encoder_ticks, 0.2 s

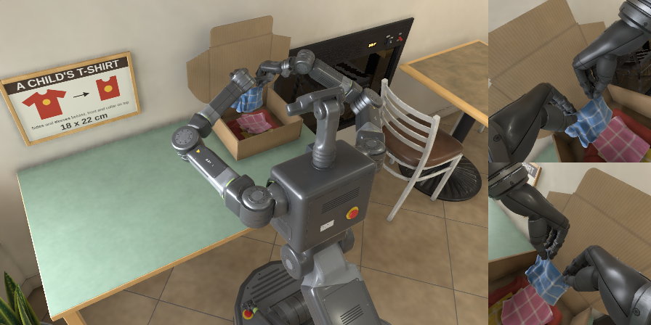R joints 91 46 -58 97 72 -63 25, 617 -150 233, 24 26 -94, 85 41 33, 0, tips 15 42 125, 21 52 126, 4 49 124, -12 47 121, -28 49 110. L joints 100 14 -70 87 51 -68 54, 618 -79 233, 26 -25 -93, -88 33 -33, 0, tips 15 -38 125, 21 -51 126, 4 -51 126, -13 -47 122, -28 -49 109. Torso joints 190. Base. Camera -514 648 1157, 59 -39 -71, -51 -86 4
3088,2566,1393,3152,2864,1335,2333,0,15,42,125,21,52,126,4,49,124,-12,47,121,-28,49,110,3185,2211,1252,3037,2626,1277,2666,0,15,-38,125,21,-51,126,4,-51,126,-13,-47,122,-28,-49,109,190,0,0,2048

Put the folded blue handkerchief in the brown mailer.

3059,2565,1391,3139,2837,1385,2313,0,17,61,117,20,39,121,5,45,123,-12,47,121,-28,49,110,3163,2209,1240,3024,2581,1317,2664,0,17,-59,117,20,-39,121,5,-47,123,-13,-47,122,-27,-49,109,190,0,0,2048
